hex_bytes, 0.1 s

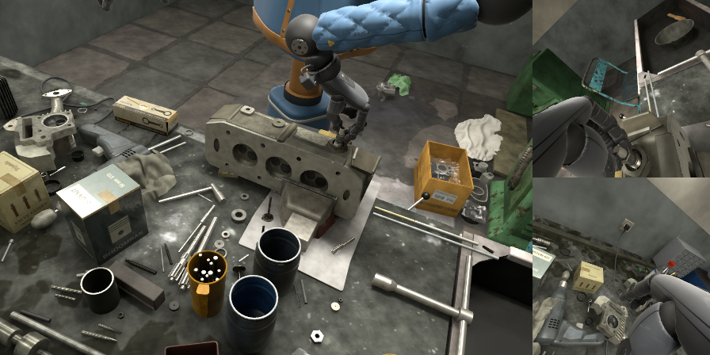R -236 280 801, 0 100 0, -87 0 -49, 96, tips 17 -13 122, 29 106 124, 6 107 125, -18 107 121. L 201 464 655, 1 100 0, -100 1 2, 0, tips 8 -47 119, 24 -58 124, 6 -57 125, -13 -42 58. Camera 647, 6 68 73, 100 -9 0

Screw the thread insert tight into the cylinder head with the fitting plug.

7FA8048018008008000008008008008008008008008008008008008007F68067BD800800800C447FF82F8058017EA8018008008008017EF807
